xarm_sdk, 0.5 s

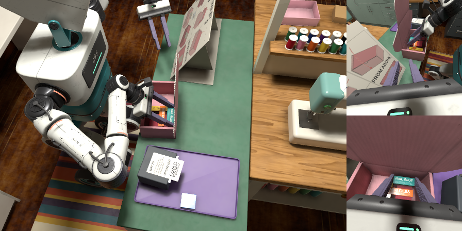R 430 -77 50, 67 9 -74, 13 -99 0, 73. L 357 178 162, 38 -67 -64, -87 -49 0, 34. Base. Camera 563 -613 1016, -11 48 -87, 98 18 -2
right.set_servo_cartesian([430.0, -76.8, 50.1, 179.8, -42.1, 7.7])
right.set_gripper_position(484)
left.set_servo_cartesian([357.4, 177.7, 161.7, 179.9, -50.0, -60.3])
left.set_gripper_position(224)
base.move(0.0, 0.0, 0.0)

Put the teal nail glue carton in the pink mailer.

right.set_servo_cartesian([430.0, -77.0, 33.2, 180.0, -42.2, 7.7])
right.set_gripper_position(551)
left.set_servo_cartesian([357.4, 177.6, 161.7, 179.9, -50.0, -60.3])
